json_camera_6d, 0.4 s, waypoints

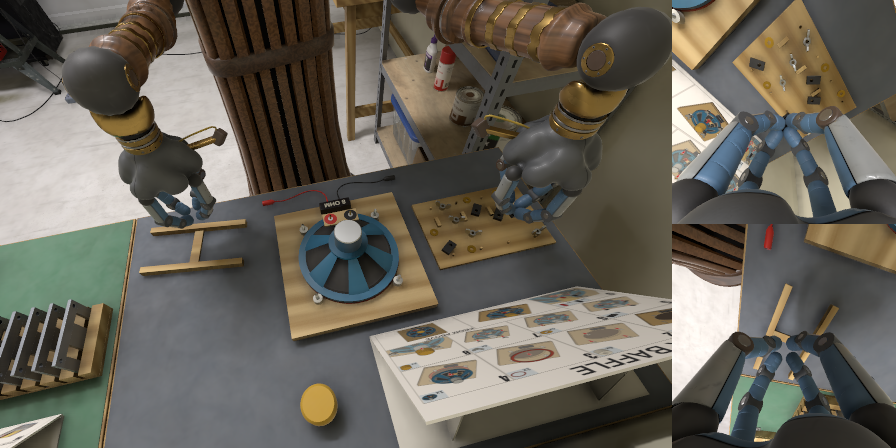R -291 -26 656, 4 56 83, -30 80 -52, 17, tips 0 -18 179, 18 0 179, 0 18 178, -18 0 179. L 329 -34 595, 4 56 83, -35 -77 53, 13, tips 0 17 176, 11 0 177, 0 -15 176, -12 0 177. Base. Camera 621, -4 -56 -83
{"right": {"position": [-0.291, -0.026, 0.656], "rotation": [0.953, 0.226, -0.199, -0.299, 0.798, -0.523], "gripper": 0.017, "thumb": [0.000, -0.018, 0.179], "index": [0.018, 0.000, 0.179], "middle": [0.000, 0.018, 0.178], "ring": [-0.018, 0.000, 0.179]}, "left": {"position": [0.329, -0.034, 0.595], "rotation": [-0.936, 0.311, -0.163, -0.349, -0.771, 0.532], "gripper": 0.013, "thumb": [0.000, 0.017, 0.176], "index": [0.011, 0.000, 0.177], "middle": [0.000, -0.015, 0.176], "ring": [-0.012, 0.000, 0.177]}, "base": [0.000, 0.000, 0.000]}

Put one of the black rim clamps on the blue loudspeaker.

{"right": {"position": [-0.291, -0.026, 0.656], "rotation": [0.953, 0.226, -0.200, -0.299, 0.798, -0.523], "gripper": 0.017, "thumb": [0.000, -0.018, 0.179], "index": [0.018, 0.000, 0.179], "middle": [0.000, 0.018, 0.179], "ring": [-0.018, 0.000, 0.179]}, "left": {"position": [0.197, -0.002, 0.559], "rotation": [-0.998, 0.062, 0.006, -0.048, -0.829, 0.558], "gripper": 0.000, "thumb": [0.000, 0.011, 0.173], "index": [-0.001, 0.000, 0.169], "middle": [0.000, -0.005, 0.170], "ring": [0.000, 0.000, 0.169]}, "base": [0.000, 0.000, 0.000]}
